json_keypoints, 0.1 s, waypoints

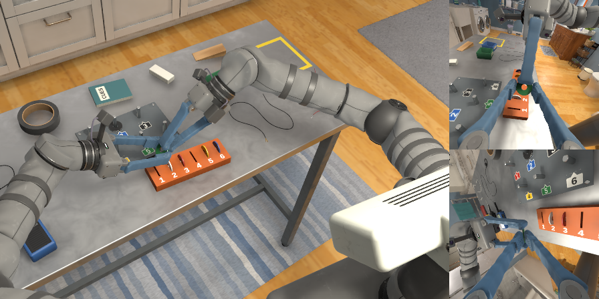R 594 83 130, -6 74 -67, 1 -68 -74, 2. L 593 105 118, 3 -92 -38, -100 -5 3, 35. Camera -58 352 1005, 52 -34 -78, -44 -89 10
{"right": {"points": [601.9, -5.2, 211.0, 594.4, 90.5, 138.2, 594.5, 75.5, 121.9]}, "left": {"points": [588.6, 215.5, 163.5, 565.3, 103.3, 118.5, 620.3, 106.2, 116.7]}}

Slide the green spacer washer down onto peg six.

{"right": {"points": [601.9, -5.3, 211.1, 594.4, 94.5, 142.7, 594.6, 71.4, 117.5]}, "left": {"points": [588.4, 215.8, 164.3, 582.6, 104.6, 118.6, 602.6, 105.6, 117.9]}}
